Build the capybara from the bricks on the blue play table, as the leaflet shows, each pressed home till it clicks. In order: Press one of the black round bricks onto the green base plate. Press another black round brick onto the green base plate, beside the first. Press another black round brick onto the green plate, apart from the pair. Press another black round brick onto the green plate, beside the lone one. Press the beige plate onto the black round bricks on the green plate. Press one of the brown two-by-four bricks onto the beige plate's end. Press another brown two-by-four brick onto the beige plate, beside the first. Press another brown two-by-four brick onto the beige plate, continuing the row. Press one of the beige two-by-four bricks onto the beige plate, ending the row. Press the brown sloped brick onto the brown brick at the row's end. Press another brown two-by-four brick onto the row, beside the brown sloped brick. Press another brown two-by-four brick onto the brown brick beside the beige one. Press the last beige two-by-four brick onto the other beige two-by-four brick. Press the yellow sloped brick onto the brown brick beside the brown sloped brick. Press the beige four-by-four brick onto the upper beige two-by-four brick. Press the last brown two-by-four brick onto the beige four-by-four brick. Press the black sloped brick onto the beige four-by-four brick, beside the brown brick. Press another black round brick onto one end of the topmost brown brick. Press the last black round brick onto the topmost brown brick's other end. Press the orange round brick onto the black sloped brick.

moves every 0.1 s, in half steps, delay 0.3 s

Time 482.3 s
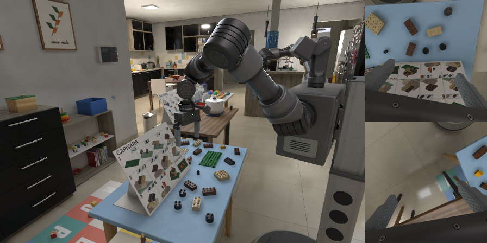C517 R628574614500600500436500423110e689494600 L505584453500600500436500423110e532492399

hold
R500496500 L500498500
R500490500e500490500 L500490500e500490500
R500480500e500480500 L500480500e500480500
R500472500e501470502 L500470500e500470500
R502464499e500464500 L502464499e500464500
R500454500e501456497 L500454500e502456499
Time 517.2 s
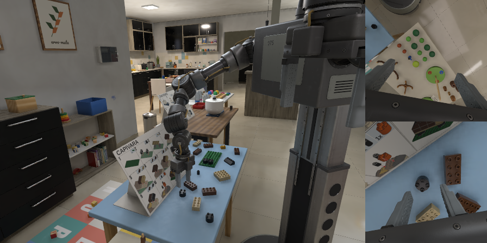C517 R498639458500600500570500571051e502536509 L554522330500600500529500404110e614430323

R500520500
R497542499
R498548501
R498540501e513516486
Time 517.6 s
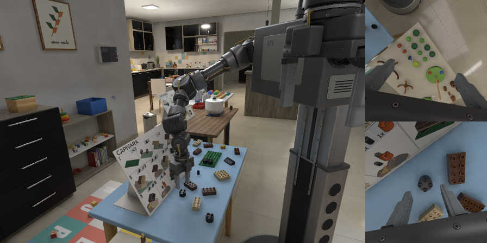C517 R497640457500600500571500571051e503538508 L554522330500600500529500404110e614430323

R500530500
R500518500
hold
R500502500
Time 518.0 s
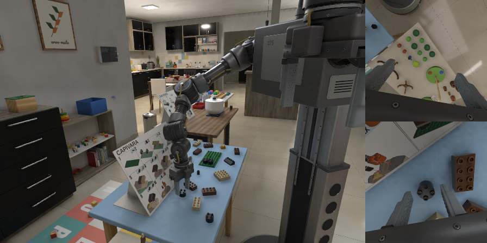C517 R497649457500600500571500571051e506542504 L554522330500600500529500404110e614430323

R500500500500500500460
R500500500500500500460
R500498500500500500460
R500498500500500500467
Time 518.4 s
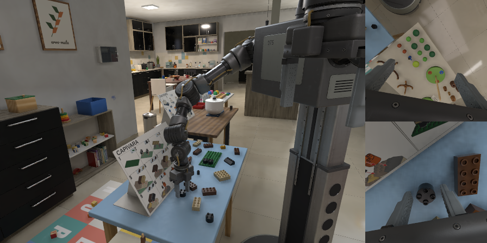C517 R497651457500600500571500571051e506543504 L554522330500600500529500404110e614430323

R500496500
R500476500
R502452504
R507440521
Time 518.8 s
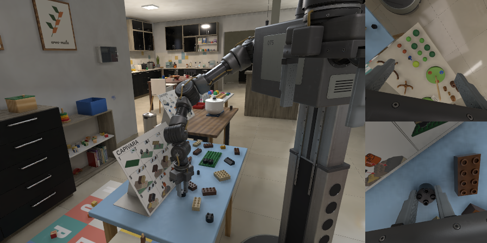C517 R497651457500600500571500571030e506543504 L554522330500600500529500404110e614430323

R517440540
R528440564500502500500
R535444581500504500500
R540454592499504498500e492468597
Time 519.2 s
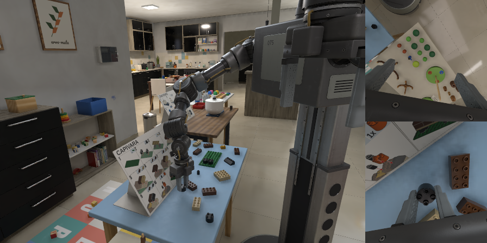C517 R498641460500600500571500571030e502536512 L554522330500600500529500404110e614430323

R540466598501504497500
R543484599501504497500
R544500601500504500500
R544516603500504500500
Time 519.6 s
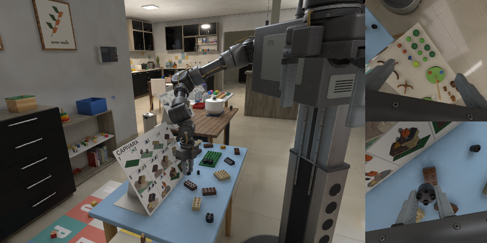C517 R506630477499600499572501569030e500530533 L554522330500600500529500404110e614430323

R544526603
R544526601499504498500
R543520599
R542514602500504500500e550486592
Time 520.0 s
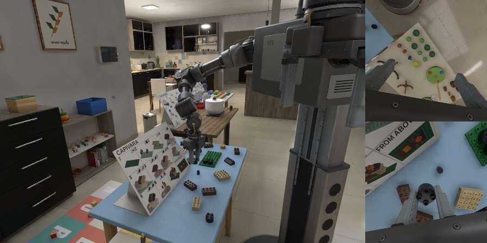C517 R515631498500600500574500567030e507530554 L554522330500600500529500404110e614430323

R544508601500504500500e553478588
R544508603500504500500
R544512601500504500500
R544514601500504500500
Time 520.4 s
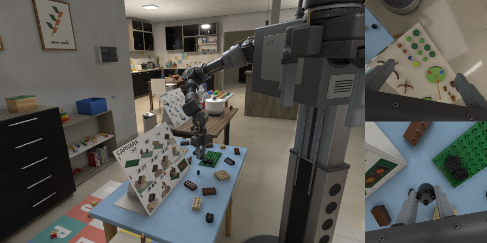C517 R524635520500600500576500565030e518528573 L554522330500600500529500404110e614431323

R540512598500504500500
R535510585500504500500
R528512564
R517522539
